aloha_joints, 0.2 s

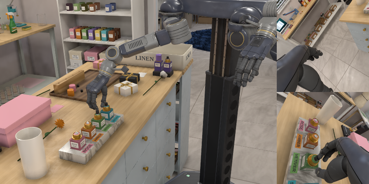R joints -46 93 109 88 -57 -47 -64, 598 -151 131, 4 1 -100, 100 7 4, 21, tips 15 28 124, 24 64 125, 6 65 126, -10 41 64, -22 40 58. L joints 92 79 -42 113 87 -102 13, 354 402 350, 0 0 -100, -100 0 0, 96, tips 15 12 123, 21 -106 124, 4 -106 125, -13 -107 122, -28 -104 102. Torso joints 688. Base. Camera 1259 902 737, -59 -70 -40, -75 66 -3
[1.608, 1.381, -0.738, 1.965, 1.520, -1.787, 0.233, 1.00, 0.015, 0.012, 0.123, 0.021, -0.106, 0.124, 0.004, -0.106, 0.125, -0.013, -0.107, 0.122, -0.028, -0.104, 0.102, -0.806, 1.631, 1.908, 1.527, -0.998, -0.825, -1.118, 0.22, 0.015, 0.028, 0.124, 0.024, 0.064, 0.125, 0.006, 0.065, 0.126, -0.010, 0.041, 0.064, -0.022, 0.040, 0.058, 0.688, 0.000, 0.000, 0.000]

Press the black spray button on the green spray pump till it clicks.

[1.598, 1.387, -0.742, 1.961, 1.517, -1.786, 0.239, 1.00, 0.015, 0.012, 0.123, 0.021, -0.106, 0.124, 0.004, -0.106, 0.125, -0.013, -0.107, 0.122, -0.028, -0.104, 0.102, -0.792, 1.597, 1.927, 1.509, -0.986, -0.819, -1.124, 0.23, 0.015, 0.028, 0.124, 0.024, 0.065, 0.126, 0.006, 0.065, 0.126, -0.010, 0.040, 0.065, -0.022, 0.040, 0.058, 0.687, 0.000, 0.000, 0.000]
